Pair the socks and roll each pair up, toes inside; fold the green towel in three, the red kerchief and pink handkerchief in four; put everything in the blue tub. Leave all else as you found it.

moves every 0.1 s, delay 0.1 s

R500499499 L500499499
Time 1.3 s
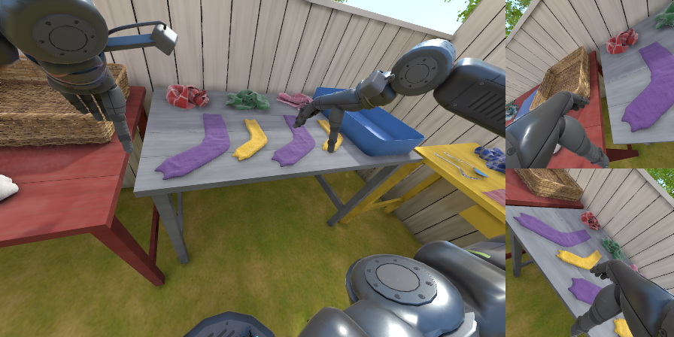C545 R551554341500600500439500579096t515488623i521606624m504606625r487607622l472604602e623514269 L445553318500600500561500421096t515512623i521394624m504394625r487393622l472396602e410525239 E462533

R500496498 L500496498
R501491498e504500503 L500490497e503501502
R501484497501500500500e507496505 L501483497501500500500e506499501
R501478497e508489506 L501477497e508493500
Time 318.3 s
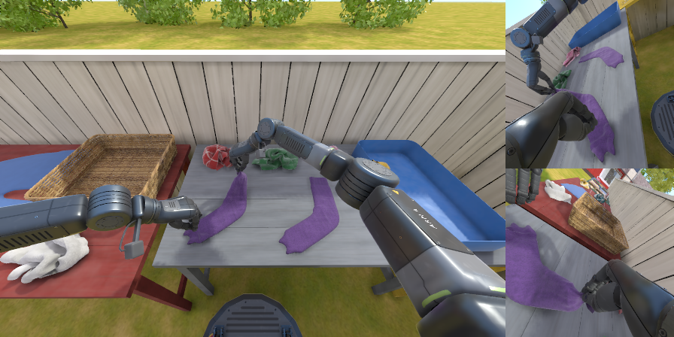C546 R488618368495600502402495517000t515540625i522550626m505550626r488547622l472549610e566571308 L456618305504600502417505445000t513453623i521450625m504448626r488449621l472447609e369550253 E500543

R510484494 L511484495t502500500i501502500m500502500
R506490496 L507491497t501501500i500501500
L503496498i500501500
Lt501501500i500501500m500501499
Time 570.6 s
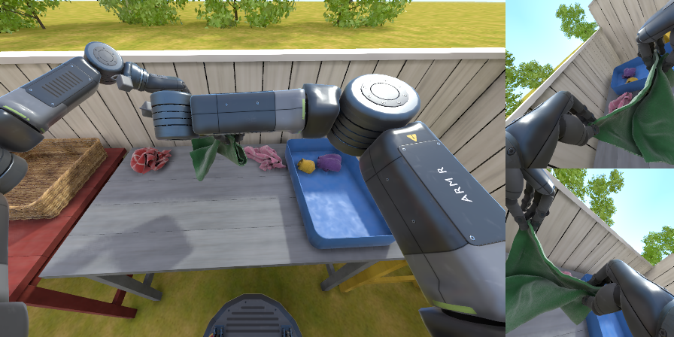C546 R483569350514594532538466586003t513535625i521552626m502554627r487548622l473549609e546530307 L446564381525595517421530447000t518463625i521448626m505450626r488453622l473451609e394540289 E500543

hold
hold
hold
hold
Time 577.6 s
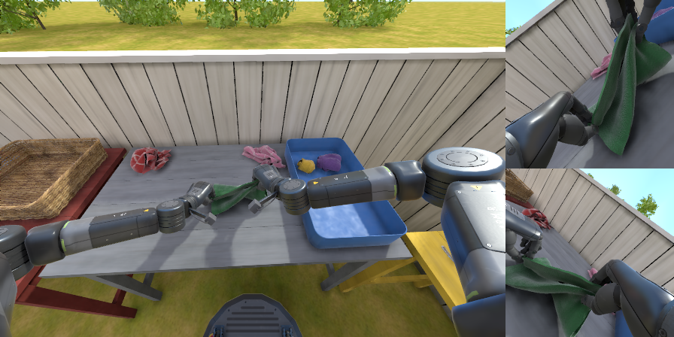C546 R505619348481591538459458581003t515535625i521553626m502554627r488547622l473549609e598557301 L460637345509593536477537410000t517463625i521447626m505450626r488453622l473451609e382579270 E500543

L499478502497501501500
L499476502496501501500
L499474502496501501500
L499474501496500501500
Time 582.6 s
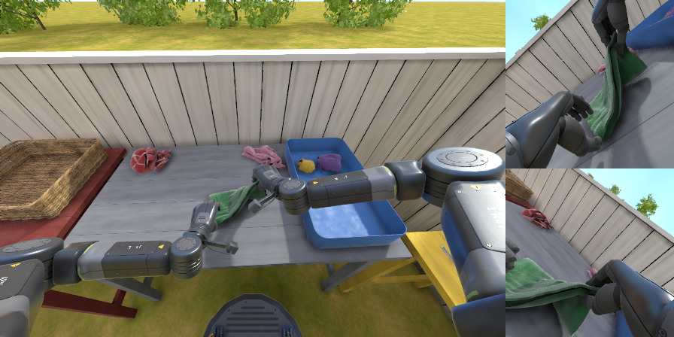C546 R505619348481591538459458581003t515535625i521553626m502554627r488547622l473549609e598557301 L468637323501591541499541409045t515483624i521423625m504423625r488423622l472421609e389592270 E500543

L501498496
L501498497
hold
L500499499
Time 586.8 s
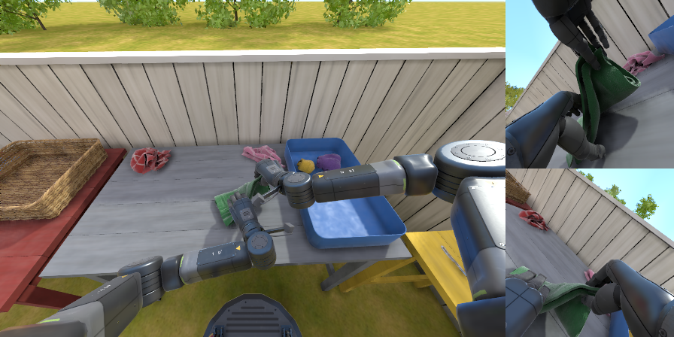C546 R507614349481591538459458581003t515535625i521553626m502554627r488547622l473549609e599552300 L492638334478583551532556423074t515498624i521409625m504409625r487409622l472407608e434620270 E500543

L498499514501498500500
R499499499 L496499514501497500500
L494499513501497500500
L491499511501498500500
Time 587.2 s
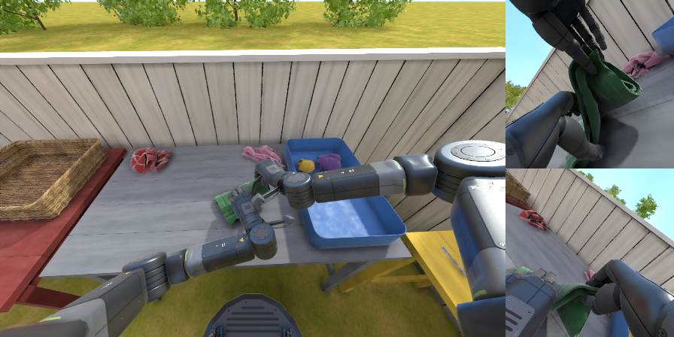C546 R507614349481591538459458581003t515535625i521553626m502554627r488547622l473549609e599553300 L492638340476582552534557425074t515498624i521409625m504409625r487409622l472407608e436619272 E500543

L489499509501498500500
L486499506
R499499499 L485498502500498500500
R499500498 L486499496
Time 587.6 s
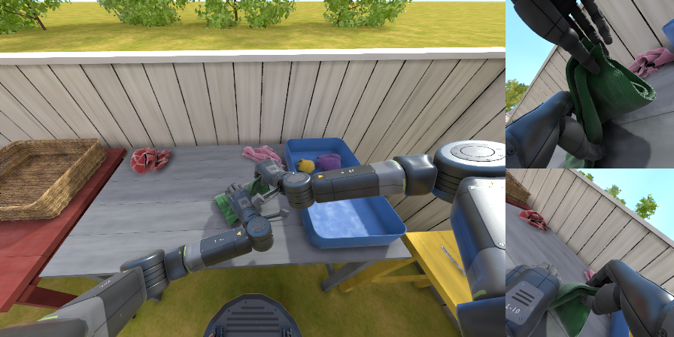C546 R507614349481591538459458581003t515535625i521553626m502554627r488547622l473549609e599553300 L488638344474582552536558427074t515498624i521409625m504409625r487409622l472407608e434618273 E500543

R499502497 L487499492499500499500e486499497
R499503496 L487499490
R498503497 L488499489
R498503497 L488500489499500500500
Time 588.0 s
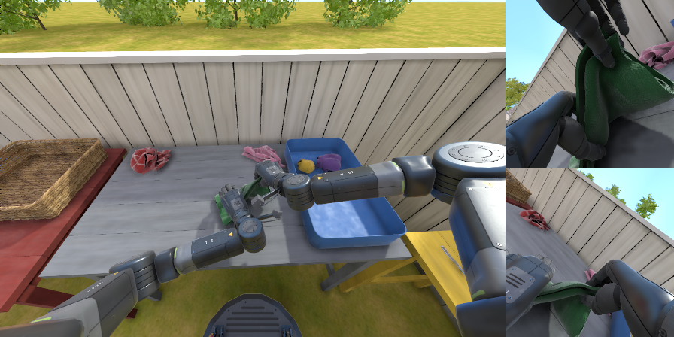C546 R507615348481591538459458581003t515535625i521553626m502554627r488547622l473549609e599554300 L482638342475582551537557426074t515498624i521409625m504409625r487409622l472407608e429618272 E500543

R499504497 L488499489
R499505497 L488499489499500500500
R498505497 L489499489
R498504497 L491498491499500499500
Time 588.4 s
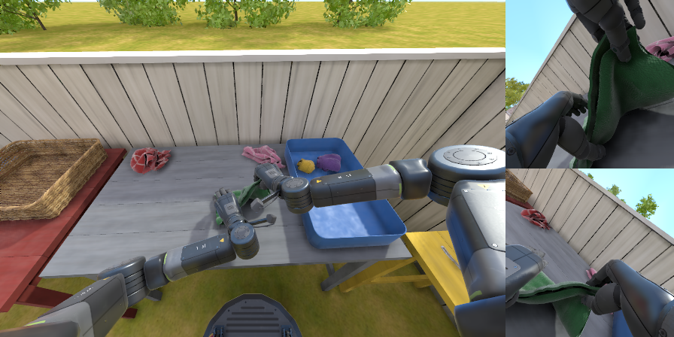C546 R506618348481591538459458581003t515535625i521553626m502554627r488547622l473549609e599556300 L477638337475583550537556426074t515498624i521409625m504409625r487409622l472407608e424618268 E500543

R499502498 L494498493
L497499496
R500500499
hold
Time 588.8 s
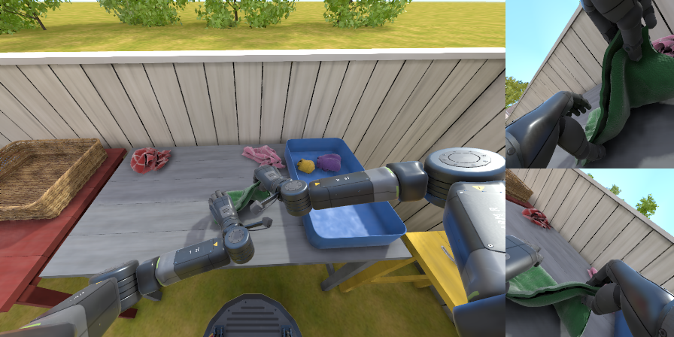C546 R506619347481591538459458581003t515535625i521553626m502554627r488547622l473549609e599557300 L475638334476584549537555425074t515498624i521409625m504409625r487409622l472407608e421618266 E500543

hold
hold
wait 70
L500500498500499500500t500498500i500502500m500502500r500502500l501502501
L500501497499499500500t500495500i500505500m500505500r500505500l501505501e503504496
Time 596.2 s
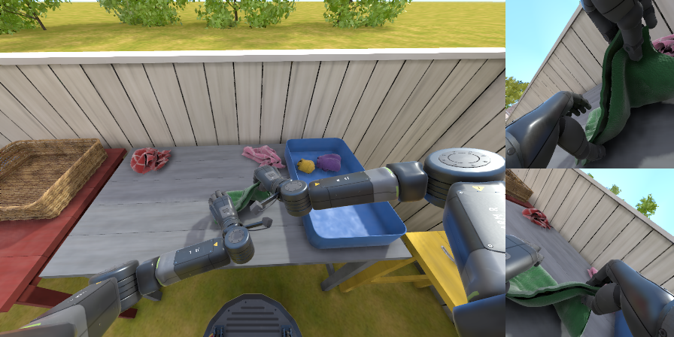C546 R506619347481591538459458581003t515535625i521553626m502554627r488547622l473549609e599557300 L475638334476584549538555425074t515498624i521409625m504409625r487409622l472407608e421618266 E500543

L500501497498500500500e503505493
L499501497498500499500t500495500i500505500m500505500r500505500l500506500e502505492
L499501497498500499500t500495500i500505500m500505500r500505500l499505500e501503494
L500501497498500499500i500505500m500505500r500505500l500505500
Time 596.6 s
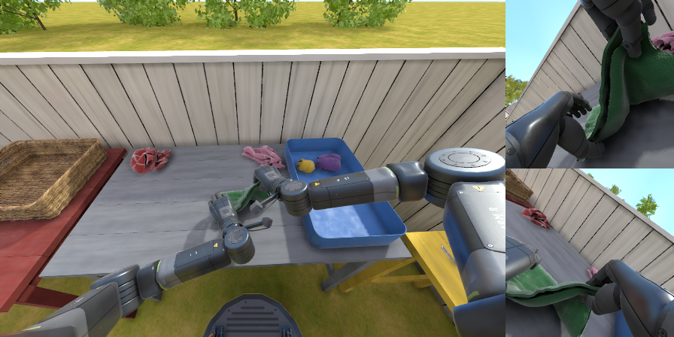C546 R506619347481591538459458581003t515535625i521553626m502554627r488547622l473549609e598557300 L475639333476585547538553424065t515493624i521414625m504414625r488414622l473413609e422620264 E500543

L500501497498500498500t500496500i500505500m500505500r500505500l500505500
L500502497497500498500t500496500i500505500m500505500r500505500l500505500
L499502497496500498500t500496500i500505500m500505500r500505500l500505500
L499501497496500498500t500496500i500505500m500505500r500505500l500505500
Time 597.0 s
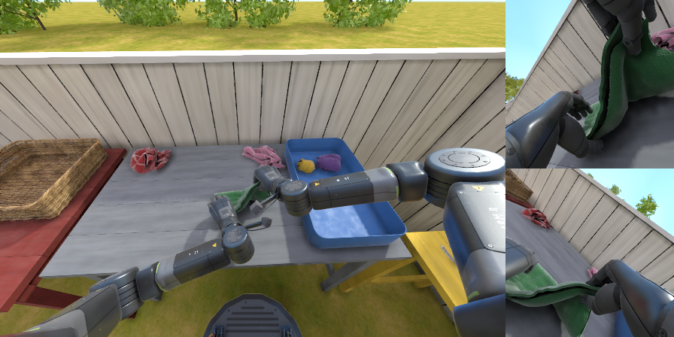C546 R506619347481591538459458581003t515535625i521553626m502554627r488547622l473549609e599557300 L475640332478587544539549422053t515488624i521420625m504420625r488420622l473420609e422621263 E500543

L499501497496500498500t500496500i500505500m500505500r500505500l500505500
L499501497496500498500t500496500i500505500m500505500r500505500l500505500
L499501497496500498500t500496500i500505500m500505500r500505500l500505500
L500501497496500498500t500495500i500505500m500505500r500505500l500505500
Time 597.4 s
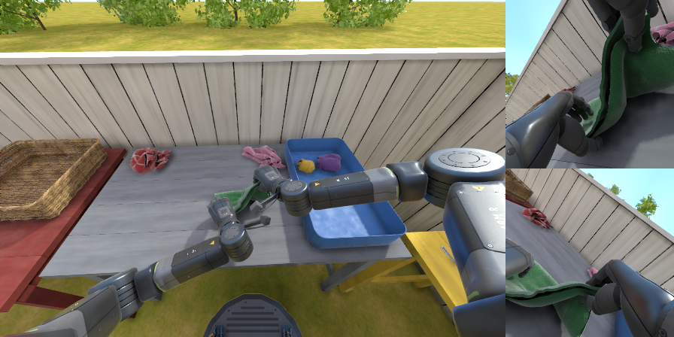C546 R506619347481591538459458581003t515535625i521553626m502554627r488547622l473549609e599557300 L475641331481591538541542419041t515483624i521427625m504427625r488427622l472427609e422621262 E500543

L500501497496500498500t500495500i500505500m500505500r500505500l500505500
L500501497496500498500t500495500i500505500m500505500r500505500l500505500
L499501497495500498500t500495500i500505500m500505500r500505500l500505500
L499500498495500498500t500495500i500505500m500505500r500505500l500505500
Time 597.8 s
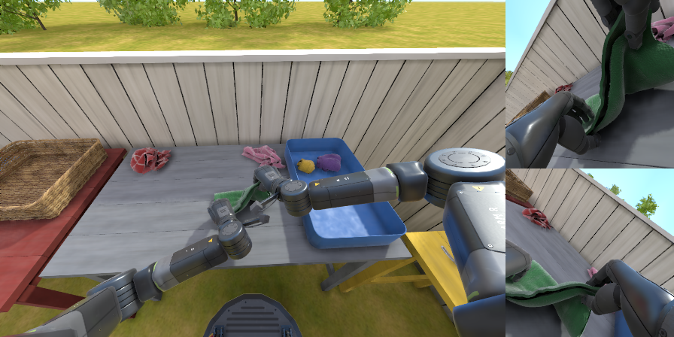C546 R506619347481591538459458581003t515535625i521553626m502554627r488547622l473549609e599557300 L475642330483593532542536417030t515478624i521433625m504433625r488433622l472433609e422621262 E500543

L499500499498500499500t500495500i500505500m500505500r500505500l500505500
L499500500502500501500t500495500i500505500m500505500r500505500l500505500
L499500500504500502500t499495500i500505500m500506500r500505500l500505500
L499500500505500502500t499495500i500506500m500506500r500505500l500505500
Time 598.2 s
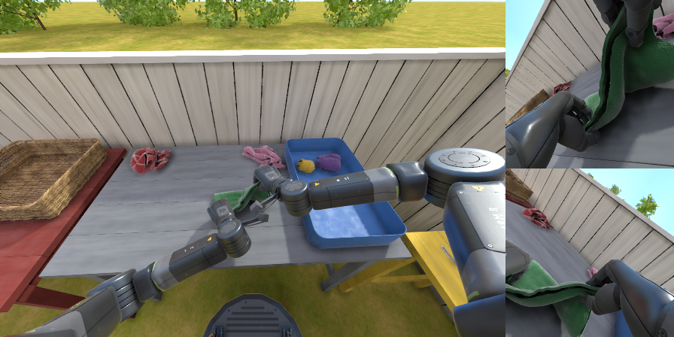C546 R506619347481591538459458581003t515535625i521553626m502554627r488547622l473549609e599557300 L474642330484594531542535416018t516472625i521439626m504439626r488439622l472440609e422621262 E500543

L499500501505500502500t500495500i500506500m500506500r500505500l500505500
L499500501505500502500t500494500i500506500m500506500r500505500l500505500
L499500501505500502500t500494499i500507499m500506499r500505500l500505500
L499500501505500503500t500493499i500507499m500507499r500505500l500505500
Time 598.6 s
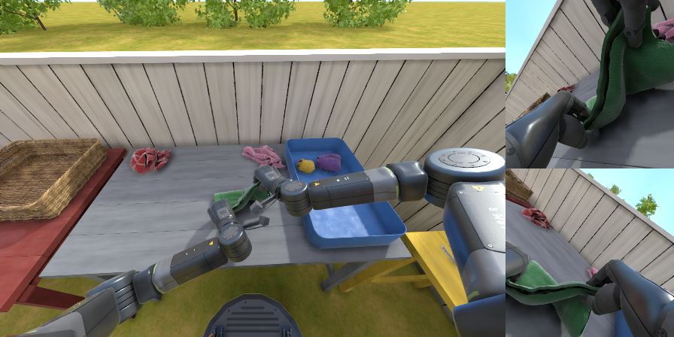C546 R506619347481591538459458581003t515535625i521553626m502554627r488547622l473549609e599557300 L474642331481591537541542419009t515468625i521445626m504445626r488445622l472446609e421621261 E500543

L498500501505500503500t500496499i500508498m500507499r500506500l501505500
L499500501504500502500i500506498m500505499r500506500
L499501500t502481495i499510497m501506497
L499500500501500500500t503467488i498516494m501508495e498498503
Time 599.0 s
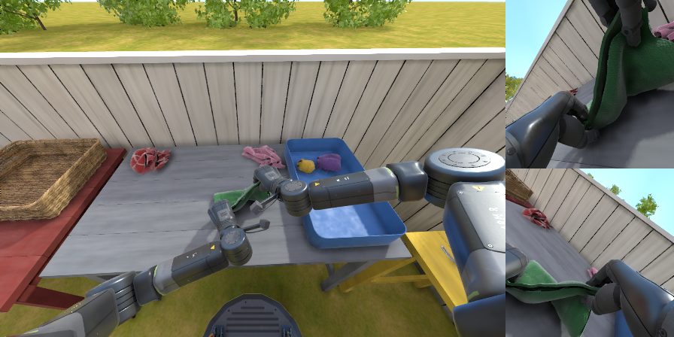C546 R506619347481591538459458581003t515535625i521553626m502554627r488547622l473549609e599557300 L474642331478588542540548422007t515470626i521448626m503449627r487451622l472451609e421621261 E500543

Lt505459481i498521490m502511493
Lt505460481i499522490m501512493
Li500522490m501513493
hold
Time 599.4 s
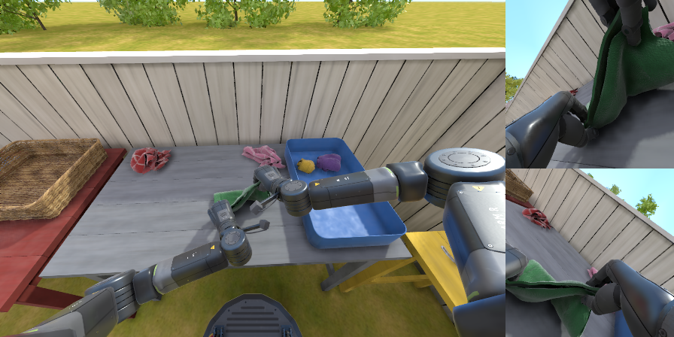C546 R506619347481591538459458581003t515535625i521553626m502554627r488547622l473549609e599557300 L473643332478587543539548422004t514466625i520448626m503447626r487453622l473452609e421621262 E500543

Lt506461481
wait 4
L498497500500502500500
L496493500499505500500
R500498500499500500500 L493488502498509499500
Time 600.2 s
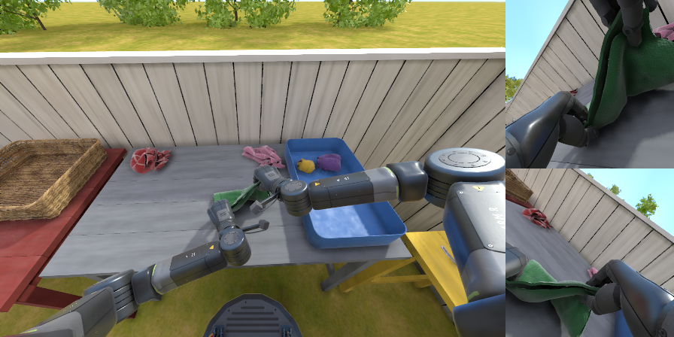C546 R506619347481591538459458581003t515535625i521553626m502554627r488547622l473549609e598557300 L473642332479588543538548421003t514466625i521449626m502448626r487453622l473452609e420621262 E500543

R500497500 L490484503497511499500
R499496500498501499500 L489482503497512499500
R499495499498502499500 L489482503497512499500
R499495500498502499500 L489481505497512499500
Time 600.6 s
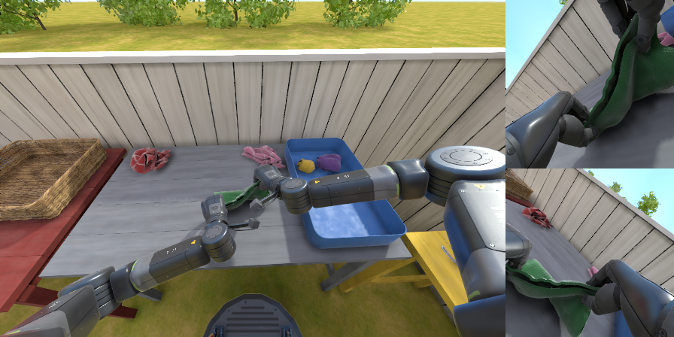C546 R506618347482592536460460582003t515535625i521553626m502554627r488547622l473549609e598556301 L470636333487590542526544414003t515466625i521449626m502448626r487453622l473452609e411616262 E500543

R499495500498502499500 L489481506497511499500
R499494500498502499500 L489481507497511499500
R499493500498502499500 L490482508497511500500e475477505
R499493500498503499500 L491481508497511500500
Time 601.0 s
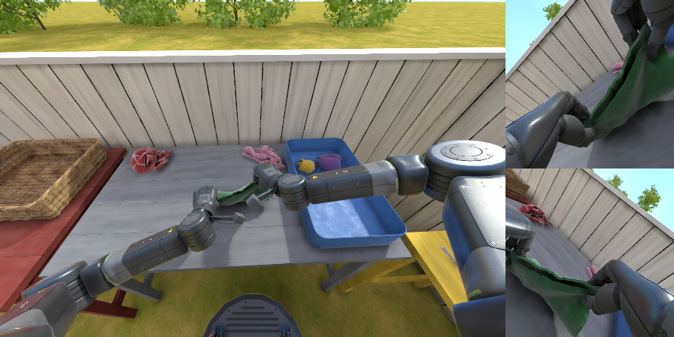C546 R506617347485593534462463585003t515535625i521553626m502554627r488547622l473549609e597554301 L465629336495592540512540409003t515466625i521449626m502448626r487453622l473452609e400609262 E500543

R500493501498503499500 L492480508497511499500
R500493500497503499500e495489503 L492481508497511499500m503513494
R500492500497503499500 L493480509497510500500
R500491500498502499500 L494480509496509501500
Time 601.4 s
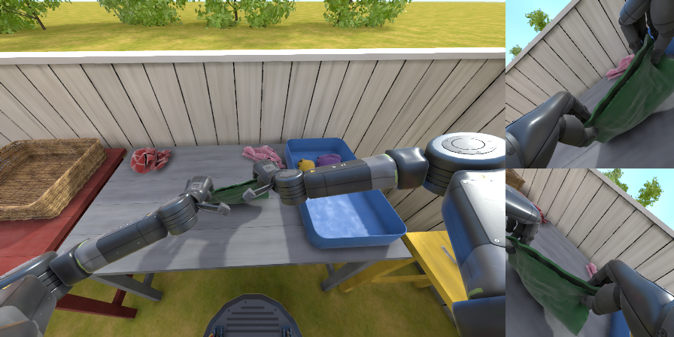C546 R506614348487594531465467588003t515535625i521553626m502554627r488547622l473549609e595550302 L462621339501593536497536407003t516466625i521449626m504448627r487453622l473452609e391599264 E500543

R500491500498502499500 L495480510496509501500
R500491500497503499500 L496480510496510500500
R500491500497503499500 L496481510496509500500
R500491500498502499500 L497484508497507500500
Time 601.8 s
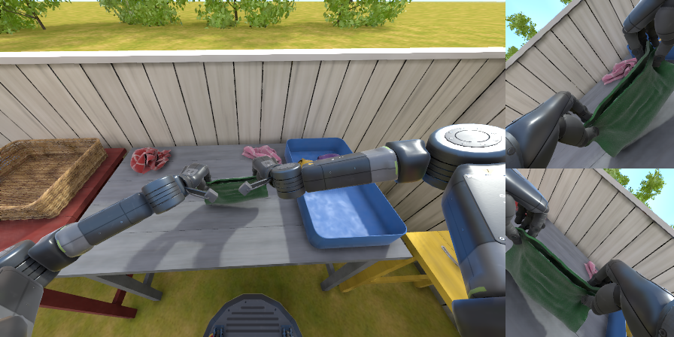C546 R505611348490596527468471590003t515535625i521553626m502553627r488547622l473549609e593547303 L460613343505595530484530406003t516466625i521449626m507448627r487453622l473452609e387591267 E500543

R501494500 L498488505498505500500
R501496499500501500500 L500493502499503500500
L501496500
hold
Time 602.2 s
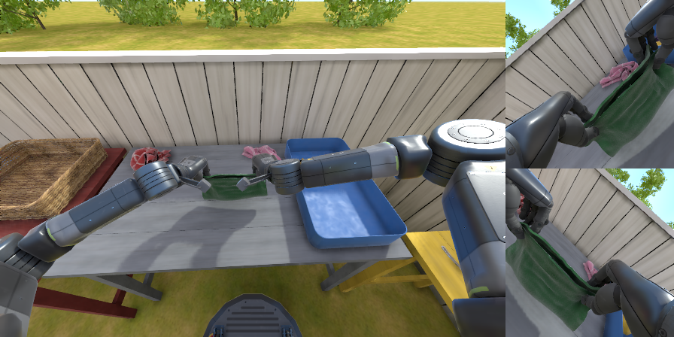C546 R505609348491596527469472591003t515535625i521553626m502553627r488547622l473549609e593545303 L460609346507596527478528406003t517466625i521449626m507448627r487453622l473452609e385587268 E500543

hold
L500499499
hold
hold
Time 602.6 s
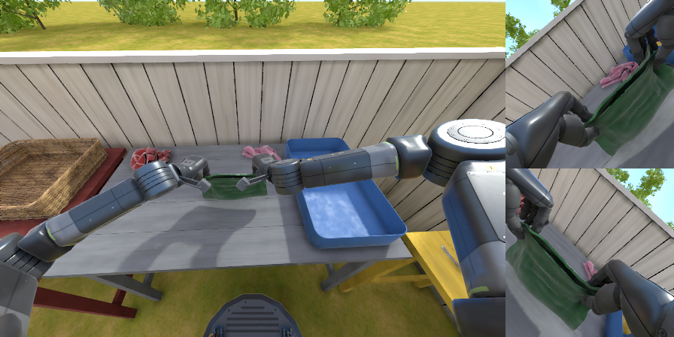C546 R505609348491596527469472591003t515535625i521553626m502553627r488547622l473549609e593545303 L460609346507596527478528406003t517466625i521449626m507448627r487453622l473452609e385587269 E500543

hold
hold
hold
R499495498499501500500 L498495501500502501500
R496491496499503500500 L496491503500504501500
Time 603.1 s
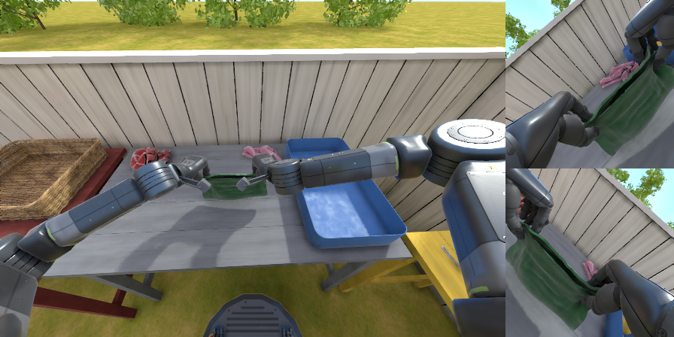C546 R505609348491596527469472591003t515535625i521553626m502553627r488547622l473549609e593545304 L460609346507596527478528406003t517466625i521449626m507448627r487453622l473452609e385587268 E500543

R493486495499506500500 L493486505499507500500
R491484494499508500500e483488506 L491483506499509500500
R490482494499508499500 L490481508499509501500e491481500
R490482494499508499500 L490481509499509501500
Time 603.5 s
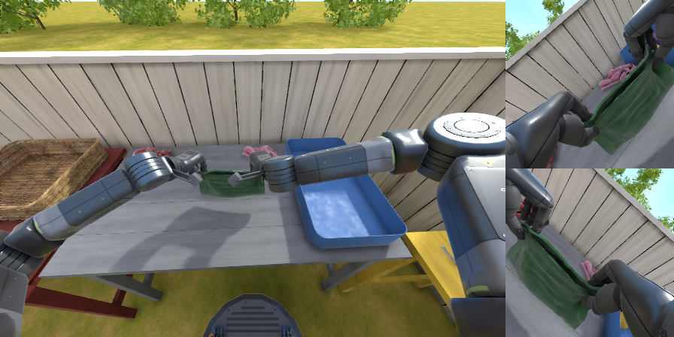C546 R503604346493596526476473593003t515535625i521553626m502554627r488547622l473549609e588541305 L457604348508596525470527409003t517466625i521449626m507448627r487453622l473452609e382582268 E500543

R491482495499508500500 L492481509499509500500
R492485495499508500500 L493484509499509500500
R491484496499508500500 L494483510500509500500
R491485497499508500500 L495484511500509500500
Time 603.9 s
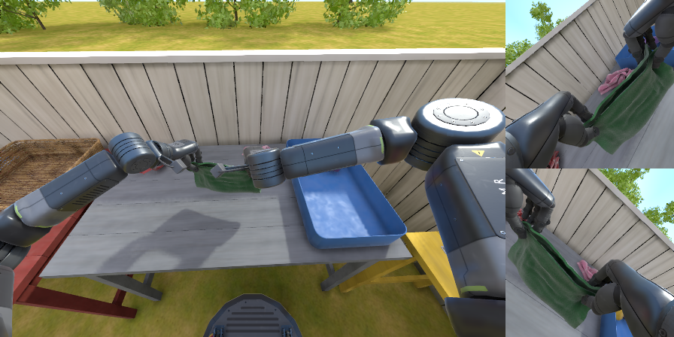C546 R499598345496597525487475596003t514535625i521553626m502554627r488547622l473549609e581537307 L453598352511597522458525413003t517466625i521449626m507448627r488453622l473452609e380576269 E500543

R491486499499508500500 L496486511499509501500
R491487499499509500500 L497487512499510501500
R492488500499509500500 L498488512499510501500
R492488500499509500500 L498488512499509501500
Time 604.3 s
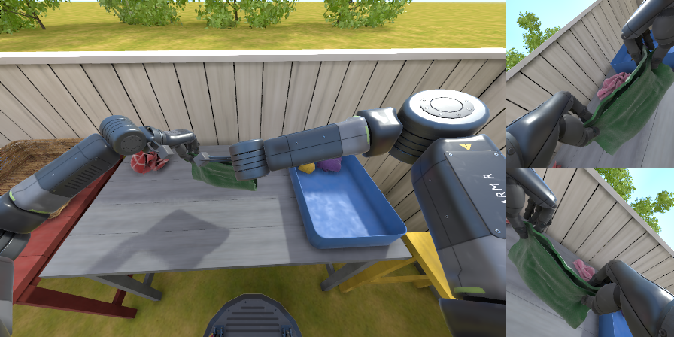C546 R494592344499597524499476597003t514535625i521553626m502554627r488547622l473549609e573535308 L451592357513597520446524419003t517466625i521449626m507448627r488453622l473452609e381573272 E500543

R491488500499509500500 L498488513500509501500
R491489500499509500500 L499488513500509501500
R491489501499509501500 L499489514499509501500
R492489502499509501500 L499489515499509501500
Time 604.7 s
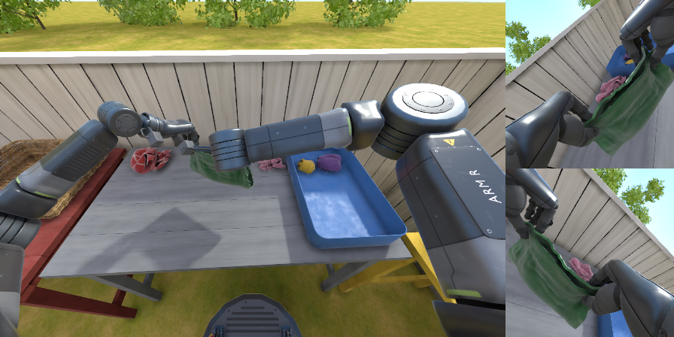C546 R491588344503598522512478597003t514535625i521553626m502554627r488547622l473549609e565533309 L450588362514597517436522427003t517466625i521449626m507448627r488453622l473452609e385571277 E500543

R492490503498509500500 L498490516499509501500
R492490504498509500500 L498490516500509501500
R492491504499509501500e480496499 L499490517500509502500
R492491504499509501500e481495498 L500491517499509502500m498513493
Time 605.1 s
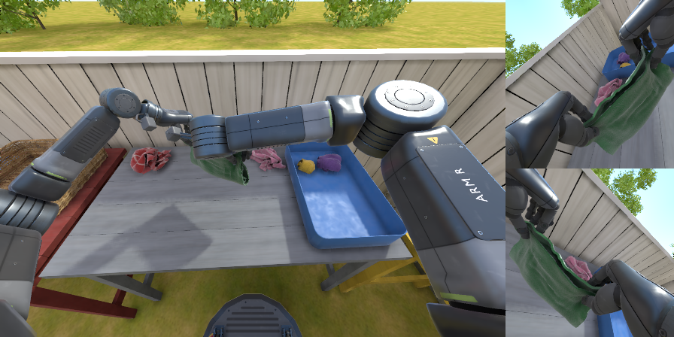C546 R487584346505598519525481595003t514535625i521553626m502554627r488548622l473549609e557532309 L449584369515598514426520436003t517466625i521449626m507448627r488453622l473452609e390569284 E500543

R492492505499509500500 L500491517499509501500
R493494506499509500500 L500494517499509501500
R494493505500507501500 L500492515500507501500t503461481i497523489m504512494
R496496503499505501500 L501496510500505501500
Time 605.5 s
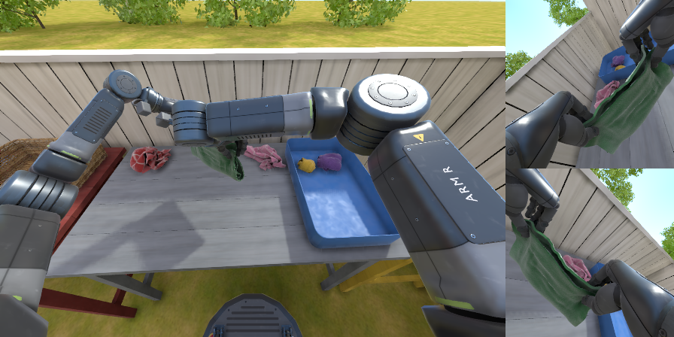C546 R483581348507598517537482591003t513535625i521553626m502554627r488548622l473549609e549530308 L448580377515598510418518446002t517466625i521448626m501450626r488453622l473452609e398565292 E500543

R499497501499503500500
R500498499 L501498500m499513493
hold
hold
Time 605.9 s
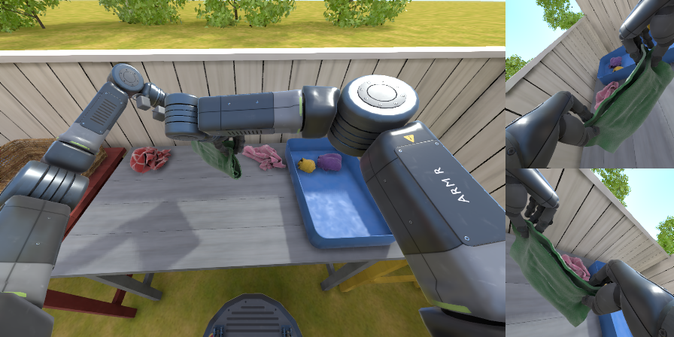C546 R482580349507599515542483589003t513535625i521553626m502554627r488548622l473549609e546530307 L448580379515598509415518450002t518466625i522448626m508449627r488453622l473452609e402563295 E500543

hold
hold
R503499499 L502498499
R503499499
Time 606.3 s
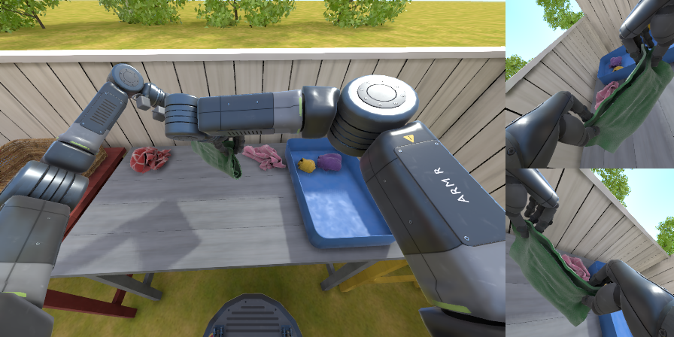C546 R482580349507599515542483589003t513535625i521553626m502554627r488548622l473549609e546530307 L448580379515598509415518449002t519466625i522448626m508449627r488453622l473452609e402563295 E500543

L502498498
hold
hold
hold
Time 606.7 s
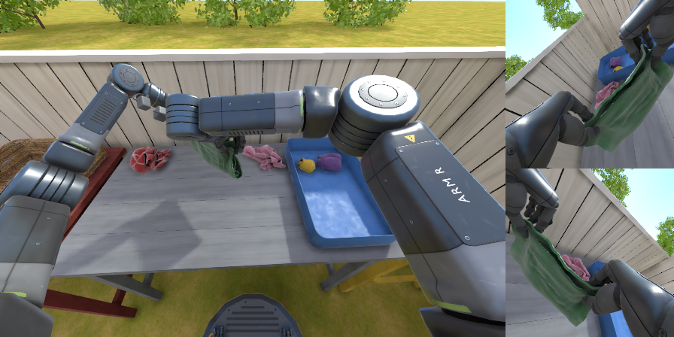C546 R482580349507599515542483589003t513535625i521553626m502554627r488548622l473549609e547530308 L448580379515598510415518450002t519466625i522448626m508449627r488453622l473452609e402563295 E500543

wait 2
B500499497
L501498499500501500500 B501498488
B502495476
B502493464
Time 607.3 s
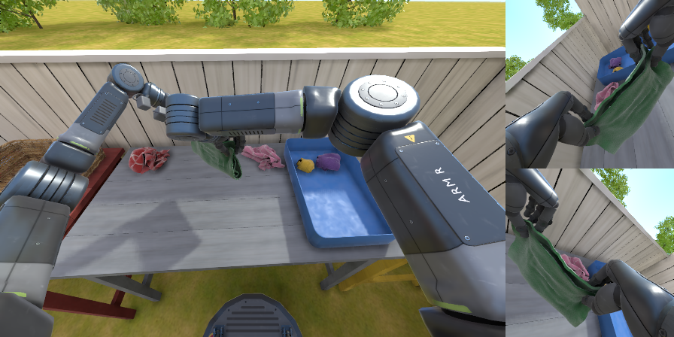C546 R482580349507599515542483589003t513535625i521553626m502554627r488548622l473549609e547530308 L448580379515598509415518450002t519466625i522448626m508449627r488453622l473452609e402563295 E500543

B503490455
B504489446
B504487438
B504486430
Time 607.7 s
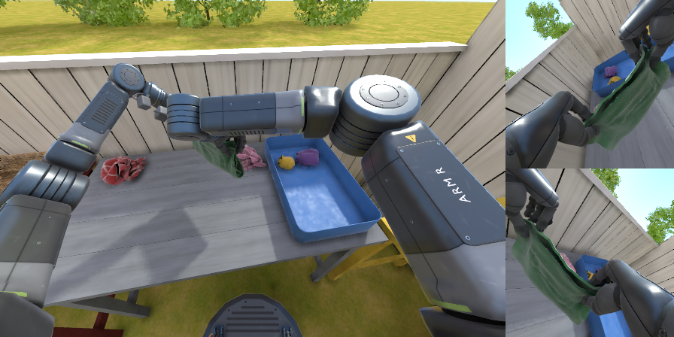C546 R483580349507599515542483589003t513535625i521553626m502554627r488548622l473549609e547530308 L449580379515598509415518450002t519466625i522448626m508449627r488453622l473452609e403563295 E500543

B504485426
B505484423
B505483422
B505483421
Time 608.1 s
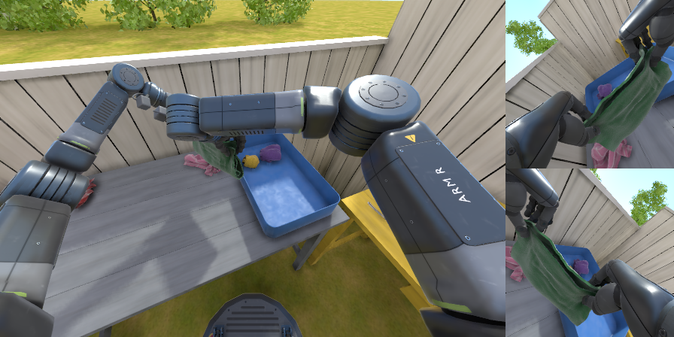C546 R482580349507599515542483589003t513535625i521553626m502554627r488548622l473549609e547530307 L449580379515598509415518450002t519466625i522448626m508449627r488453622l473452609e402563295 E500543

B504484423
B504485426
B504486432
B504487437
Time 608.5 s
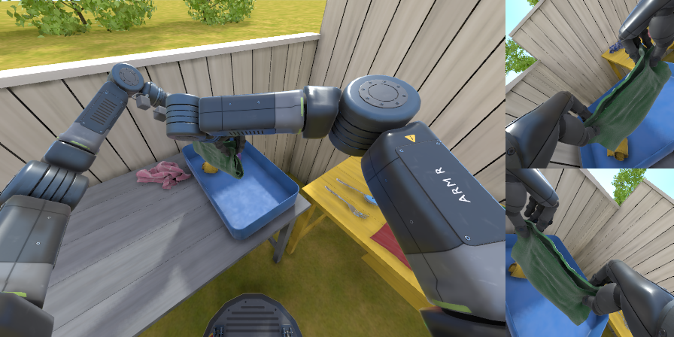C546 R482580349507599515542483589003t512535625i521552626m502554627r487548622l473549609e547530307 L448580379515598509415517450002t519466625i522448626m508449627r488453622l473452609e402563295 E500543

L501499499 B503489445
B503491455
B503493465
B502495476
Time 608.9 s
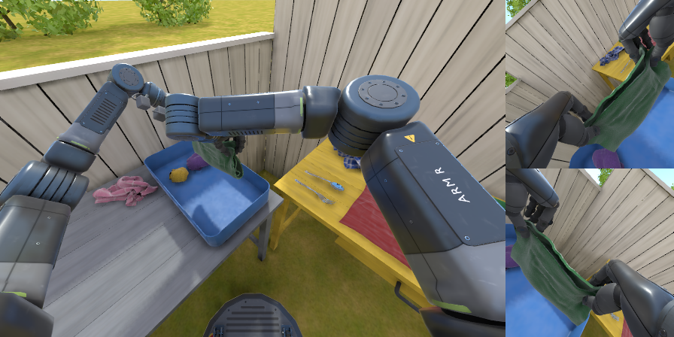C546 R482580349507599515542483589003t512535625i521552626m502554627r487548622l473549609e546530307 L448580379515598509415517450002t519466625i522448626m509449627r488453622l473452609e402563295 E500543

R501499499 B501497487
hold
hold
hold
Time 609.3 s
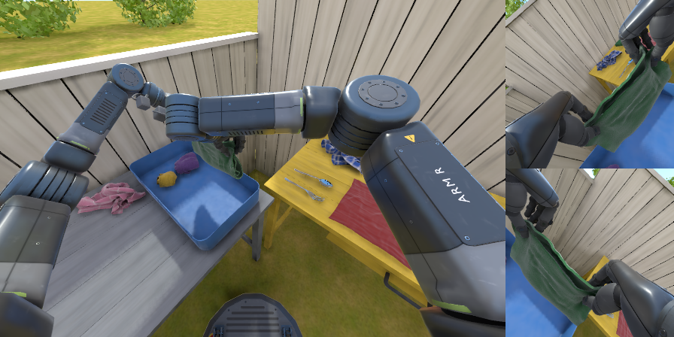C546 R482580349507599515542483589003t512535625i521552626m502554627r487548622l473549609e546530307 L448580379515598509415517450002t519466625i522448626m509449627r488453622l473452609e402563295 E500543

hold
hold
hold
hold
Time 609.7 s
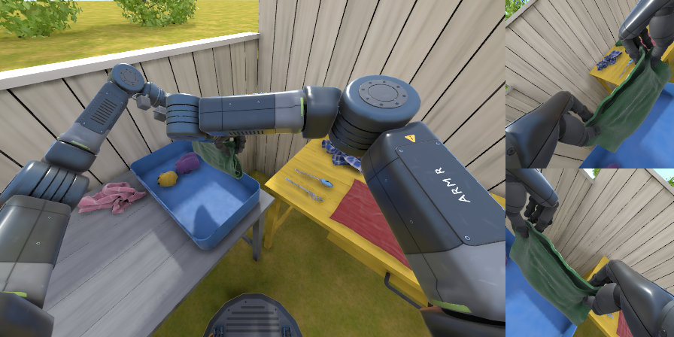C546 R482580349507599515542483589003t512535625i521552626m502554627r487548622l473549609e547530308 L449580379515598509415518450002t519466625i522448626m509449627r488453622l473452609e402563295 E500543

hold
R500502499 L500502499
R499506500 L499507500
R499512502 L498512501
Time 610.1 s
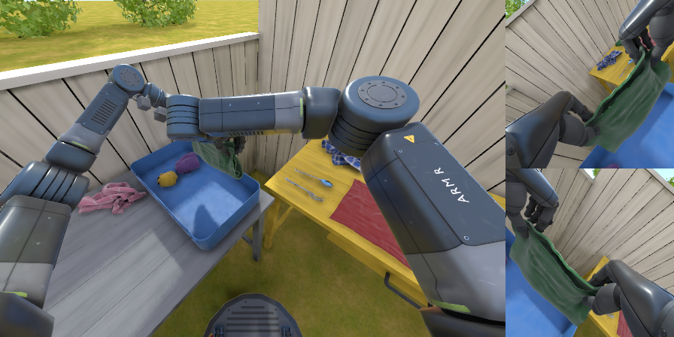C546 R482581349507599515542483589003t512535625i521552626m502554627r487548622l473549609e547530308 L448581379515598509415518450002t519466625i522448626m509449627r488453622l473452609e402563295 E500543

R499515503e497516503 L498514502500499500500e500504500
R499517503500499500500e498521504 L499516503e501507499
R499517502e498519503 L499517502500499500500
R499517501 L499517501
